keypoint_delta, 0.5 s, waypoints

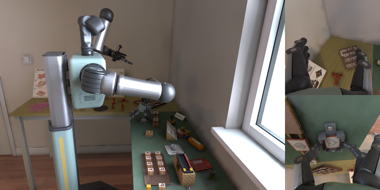R 22 602 1283, -5 94 34, -100 -2 -7, 58, tips 0 -38 145, 23 102 129, 0 37 147, -23 102 129. L -132 235 1701, 75 40 52, 47 23 -85, 126, tips 0 76 145, 23 -74 147, 0 -74 147, -23 -74 147. Base. Camera 627, 1 31 95, 100 -2 0

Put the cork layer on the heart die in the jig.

R514456488497500498506500502t500500500i500500500m500500500r500500500 L500500500 B500500500
